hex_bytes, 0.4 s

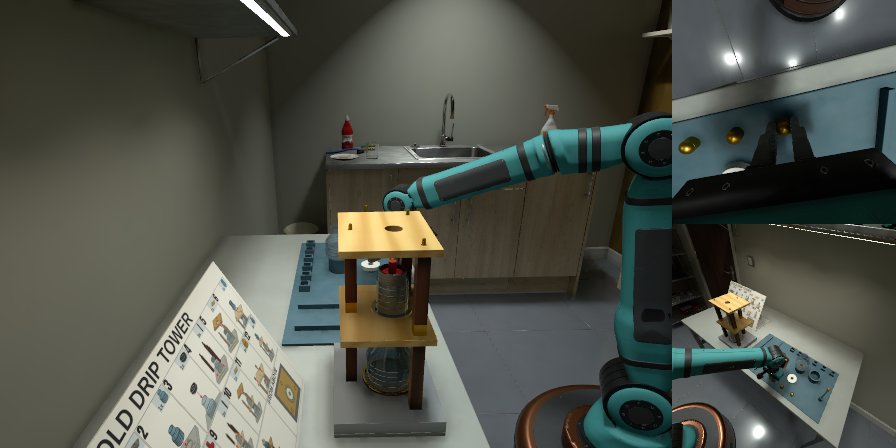R 171 535 1052, 1 100 -1, 0 -1 -100, 19. Camera 562, -1 33 94, 100 2 0

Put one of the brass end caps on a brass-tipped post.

8358F142A800800800FE4
